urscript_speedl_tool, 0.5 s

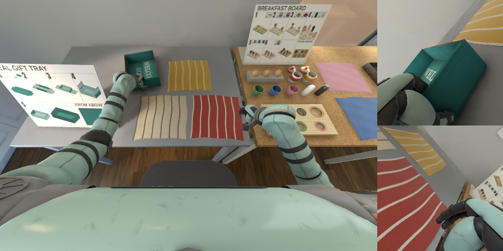R 247 501 271, 0 100 0, -3 0 100, 53, tips 13 7 105, 18 72 106, 4 72 105. L -269 578 541, 0 99 16, -2 16 -99, 3, tips 15 -30 104, 16 -47 105, 4 -45 104. Base. Head 0 60. Camera 1403, 0 90 43, 100 0 0

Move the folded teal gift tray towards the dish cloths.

speedl(in_tool([0.000, 0.000, 0.000, 0.00, 0.00, 0.00]), a=5) # right
rq_move(87) # right
set_thumb([0.000, 0.000, 0.000]) # right
set_index([0.000, 0.000, 0.000]) # right
set_middle([0.000, 0.000, 0.000]) # right
speedl(in_tool([0.001, 0.000, 0.000, -0.01, 0.00, 0.00]), a=5) # left
rq_move(224) # left
set_thumb([0.005, 0.037, 0.012]) # left
set_index([-0.002, -0.033, 0.011]) # left
set_middle([0.000, -0.015, 0.005]) # left
set_base([0.000, 0.000, 0.000])
set_head([0.00, 0.00])
